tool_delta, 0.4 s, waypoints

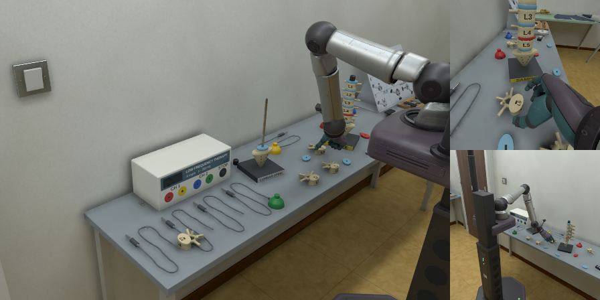R 432 772 1556, -30 84 45, 83 0 56, 45, tips 16 6 125, 15 88 125, 6 44 74, -10 40 66, -22 39 60. Base. Camera 817, 2 46 89, 100 -4 0

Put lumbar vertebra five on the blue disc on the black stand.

R500500532500500499501t500500500i500500500m500500500r499500500l500500500
